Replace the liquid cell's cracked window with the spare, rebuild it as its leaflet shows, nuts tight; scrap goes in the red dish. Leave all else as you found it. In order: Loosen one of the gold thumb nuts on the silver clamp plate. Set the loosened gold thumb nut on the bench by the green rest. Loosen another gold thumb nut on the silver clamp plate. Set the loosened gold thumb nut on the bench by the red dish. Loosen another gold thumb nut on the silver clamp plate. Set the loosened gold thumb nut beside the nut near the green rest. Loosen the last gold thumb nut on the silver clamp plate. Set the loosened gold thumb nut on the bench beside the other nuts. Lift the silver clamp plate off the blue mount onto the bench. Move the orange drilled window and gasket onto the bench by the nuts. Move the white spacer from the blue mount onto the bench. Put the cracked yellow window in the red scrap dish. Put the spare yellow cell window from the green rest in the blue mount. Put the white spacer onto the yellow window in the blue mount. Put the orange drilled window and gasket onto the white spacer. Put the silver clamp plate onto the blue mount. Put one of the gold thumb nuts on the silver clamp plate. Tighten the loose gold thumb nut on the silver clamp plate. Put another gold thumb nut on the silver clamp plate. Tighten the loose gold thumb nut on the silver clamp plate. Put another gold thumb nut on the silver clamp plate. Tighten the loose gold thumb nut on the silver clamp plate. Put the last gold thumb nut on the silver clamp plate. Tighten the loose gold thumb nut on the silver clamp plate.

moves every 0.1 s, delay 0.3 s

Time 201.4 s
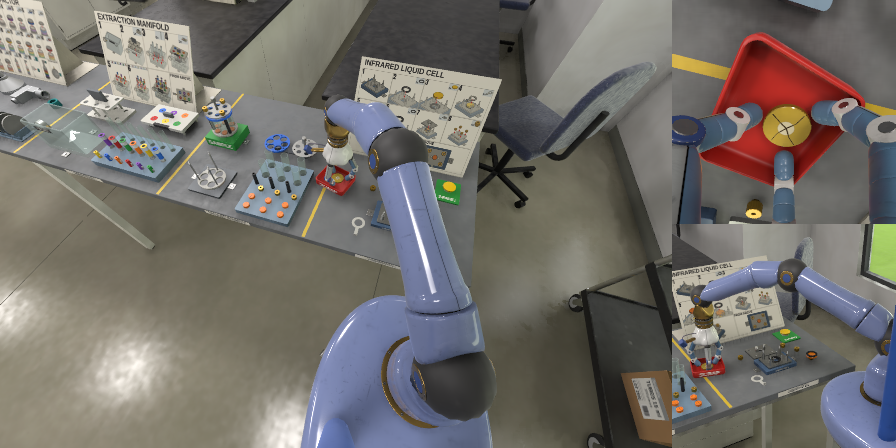C558 R505670405501600500556499583047t500472647i529517646m472516646e528580332

R501479500t500497500i498498500
R500489500i498498501
hold
R500500500
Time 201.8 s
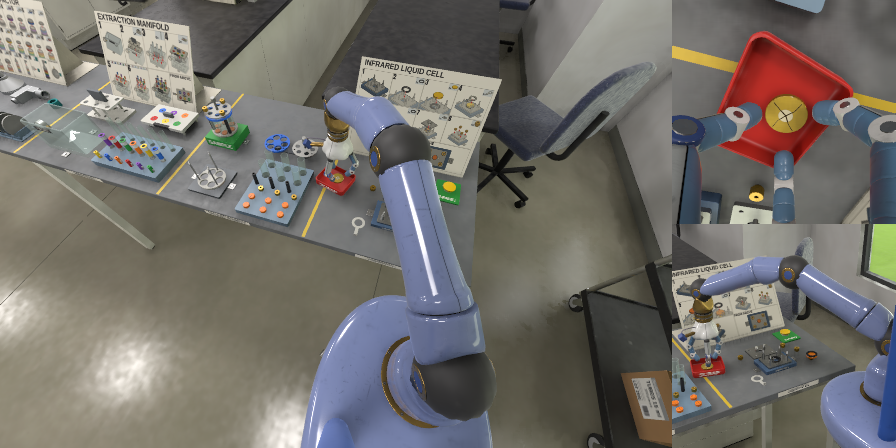C558 R505664405500600501556499583047t500471647i529517646m472516646e528578331

hold
R504492499500501500500t500497500i502501500m497502500
R508478499500503500500
R522475498500509500500e515483494
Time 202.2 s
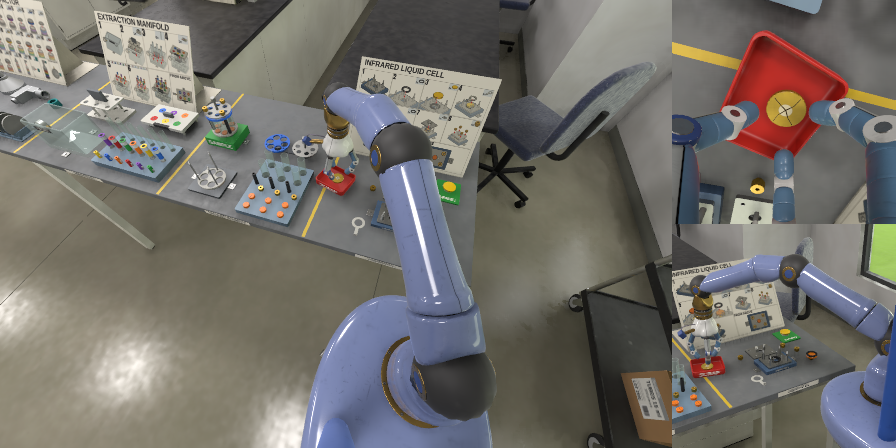C558 R505662405501600500556499583047t500469647i527516647m473515646e528577331

R541486495499517500500i501501500
R553496494499521501500
R555499494500523500500
R556499494500523500500
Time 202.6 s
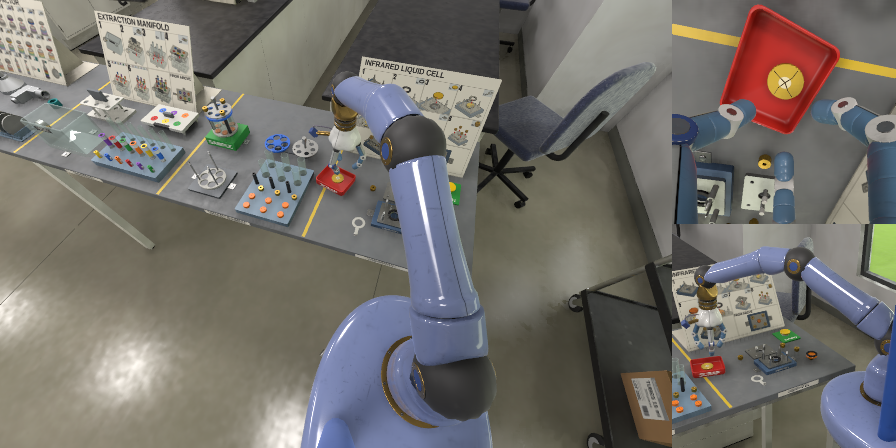C558 R512654404501600501564499577052t500466647i529517647m470517646e532572329

R556499494499523500500
R556500494499523500500
R556500493500523499500
R556500493500522499500
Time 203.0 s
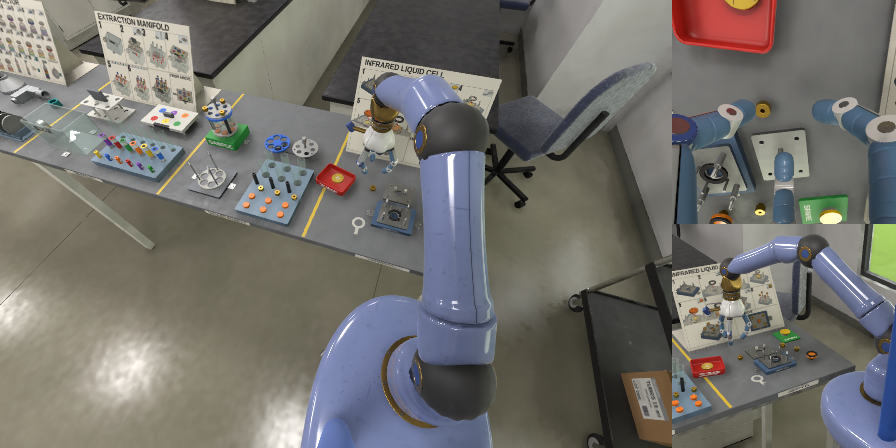C558 R537654401500600500586500550053t500466647i529517647m470517646e542564326

R555500494500522500500
R556500495500523500500
R556500494499523499500
R555500494499522500500
